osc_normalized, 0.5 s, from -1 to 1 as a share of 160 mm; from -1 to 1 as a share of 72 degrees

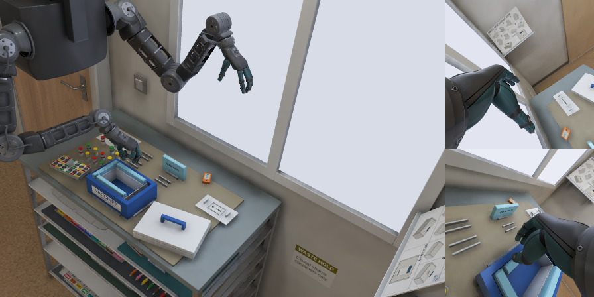R 253 83 138, 0 0 -100, 84 55 1, 28, tips 15 25 124, 24 69 125, 6 69 125, -10 41 65. L 546 342 525, 0 0 -100, -100 0 0, 96, tips 15 12 123, 21 -106 124, 4 -106 125, -13 -107 122. Base. Camera 1332 -798 1270, -45 66 -60, 77 63 11

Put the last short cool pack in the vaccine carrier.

[0.361, 0.602, -0.009, -0.004, 0.001, 0.483, 0.40, 0.000, 0.000, 0.000, 0.000, 0.000, 0.000, 0.000, 0.000, 0.000, 0.000, 0.000, 0.000, 0.000, 0.000, 0.000, 0.000, 0.000, 0.000, -1.00, 0.000, 0.000, 0.000, 0.000, 0.000, 0.000, 0.000, 0.000, 0.000, 0.000, 0.000, 0.000, 0.000, 0.000, 0.000]
